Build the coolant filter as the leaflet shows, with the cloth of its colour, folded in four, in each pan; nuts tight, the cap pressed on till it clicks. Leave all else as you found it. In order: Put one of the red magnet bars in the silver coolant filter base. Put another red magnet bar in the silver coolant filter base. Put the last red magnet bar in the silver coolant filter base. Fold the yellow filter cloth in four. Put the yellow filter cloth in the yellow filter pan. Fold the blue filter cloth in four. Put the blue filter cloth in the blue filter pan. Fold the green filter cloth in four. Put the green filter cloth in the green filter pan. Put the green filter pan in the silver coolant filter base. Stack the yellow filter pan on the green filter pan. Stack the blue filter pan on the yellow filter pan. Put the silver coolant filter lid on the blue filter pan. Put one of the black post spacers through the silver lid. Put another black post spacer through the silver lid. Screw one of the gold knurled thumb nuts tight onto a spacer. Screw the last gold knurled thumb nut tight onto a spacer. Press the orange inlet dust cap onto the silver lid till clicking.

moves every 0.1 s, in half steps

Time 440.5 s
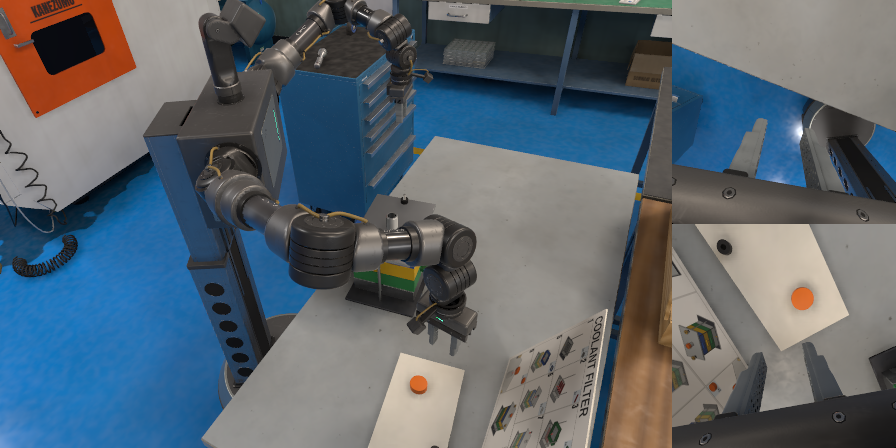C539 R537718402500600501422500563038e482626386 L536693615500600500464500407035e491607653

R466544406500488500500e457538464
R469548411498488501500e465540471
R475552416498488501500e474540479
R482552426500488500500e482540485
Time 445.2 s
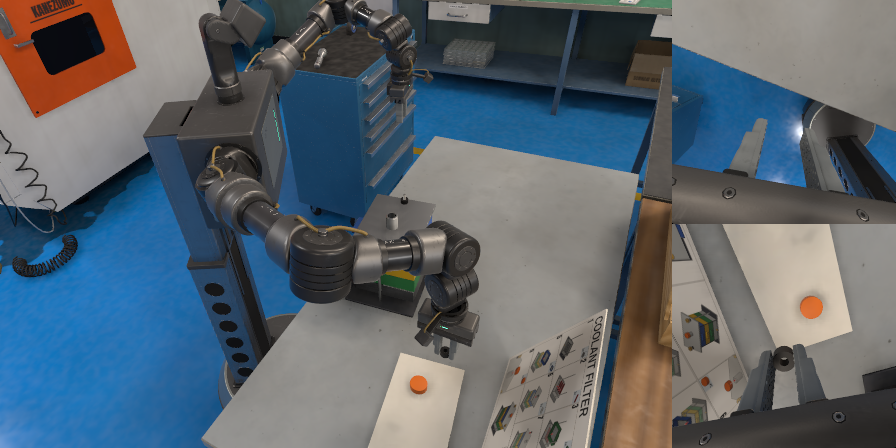C539 R539717403500600500413500549020e483630386 L536693615500600500464500407035e491607652

R512454595e531464532
R505454595e531456536
R491456589e520458529
R480456586500502500500e513454527
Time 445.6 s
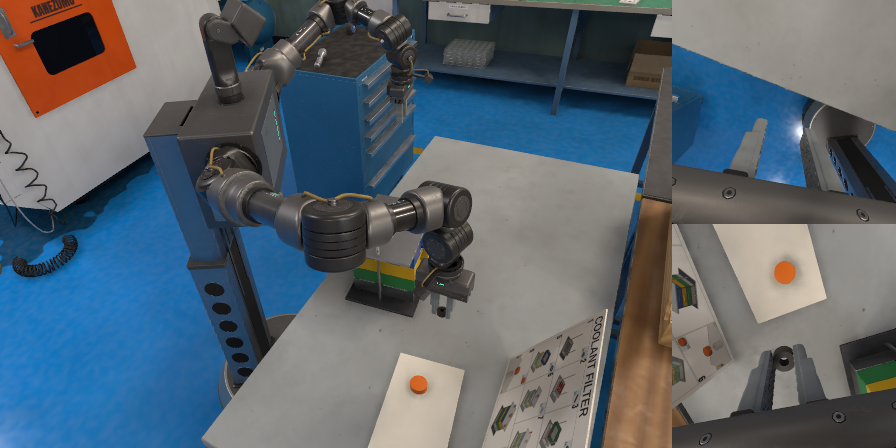C539 R539708423500600500413500549020e488622392 L536693615500600500464500407035e491607652

R465460581500508500500e504456520
R456464573501514502500e500462515
R449468571503520501500
R449470569503524501500e501470516
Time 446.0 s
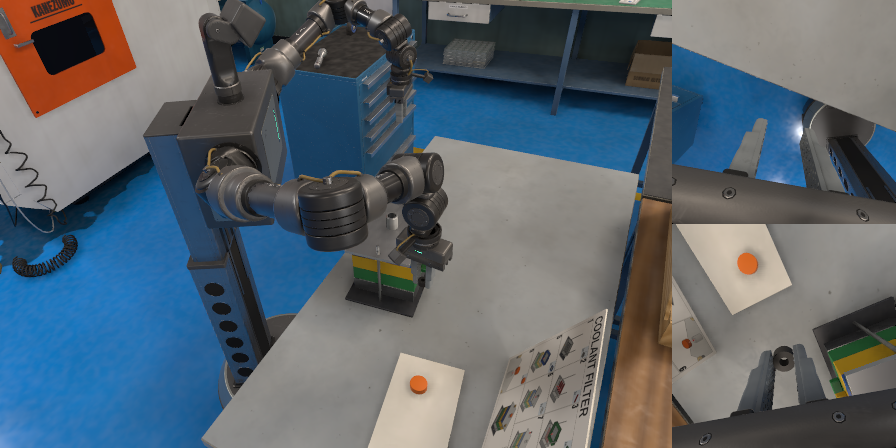C539 R531701436500600500417500556020e489614396 L536693615500600500464500407035e491607652

R447472570500528500500e503460522
R445476570500530500500e507462527
R446480572501530502500e511472528
R447484572503530501500e514476531
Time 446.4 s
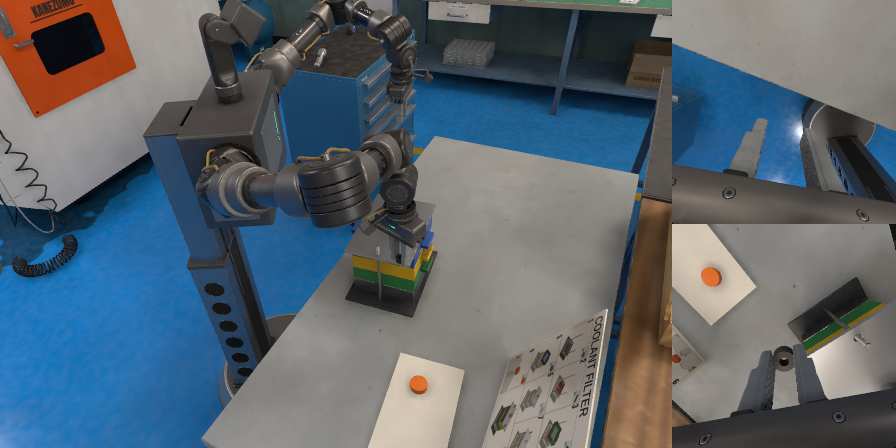C539 R518696453500600500432500574020e490607401 L536693615500600500464500407035e491607652

R452488566501528502500
R460492559501526502500
R470496550503520501500
R476500543502514499500
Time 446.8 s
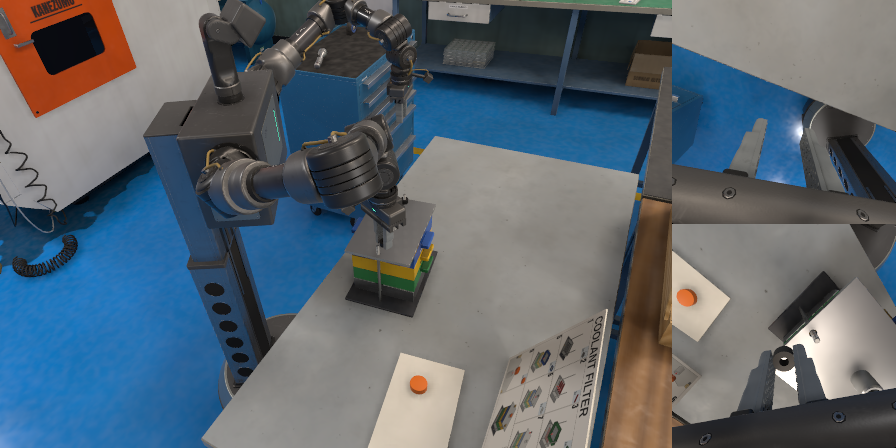C539 R511694463500600500445500583020e494603408 L536693615500600500464500407035e491607652

R483506539500512500500
R487510538500510500500
R490510533500510500500
R490510528500508500500
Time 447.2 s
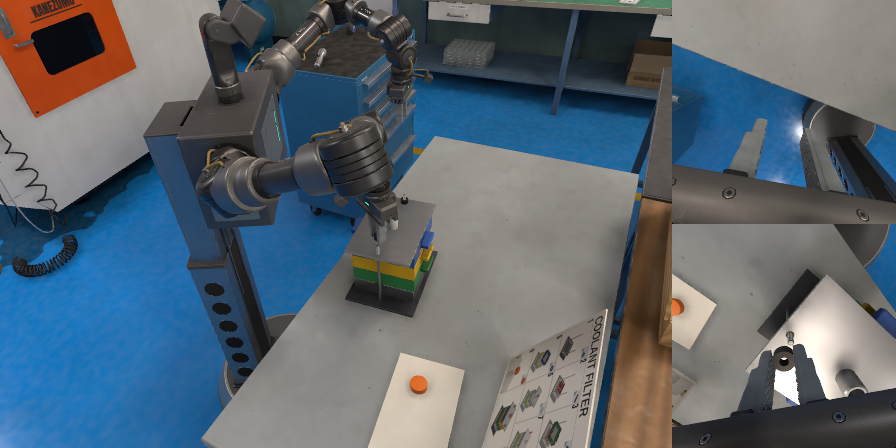C539 R508696472500600500452500588020e499602415 L536693615500600500464500407035e491607652

R495506516
hold
hold
hold
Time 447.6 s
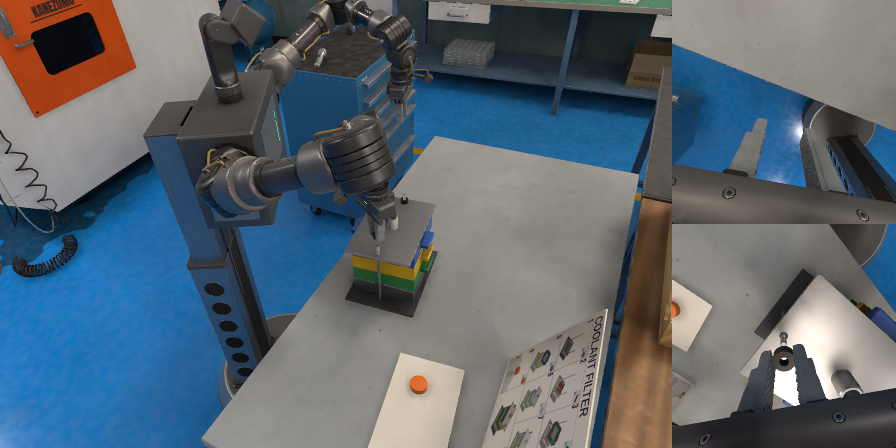C539 R507697473500600500453500588020e500603417 L536693615500600500464500407035e491607653

R499512498
R499522498
R500526500
R500524500
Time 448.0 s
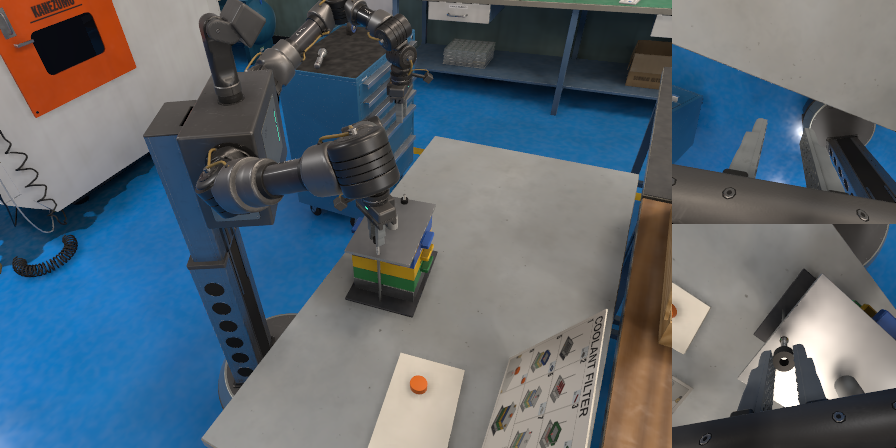C539 R507701473500600500453500588020e502606417 L536693615500600500464500407035e491607653

R500520500
R499514498
R500512500
R500510500
